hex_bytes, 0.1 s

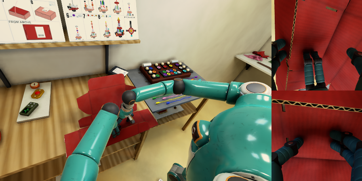R 26 681 455, -4 100 5, -81 0 -59, 48, tips 0 -33 146, 12 31 146, -12 33 146. L -51 619 392, -6 93 35, -63 -31 71, 111, tips 0 65 145, 12 -63 147, -12 -64 146. Base. Camera 701, 10 66 74, 99 -15 0

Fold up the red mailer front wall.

80080080080080080082E8008008008008008008008008007F783384C8008008003E0800800800800800800800817800800800800
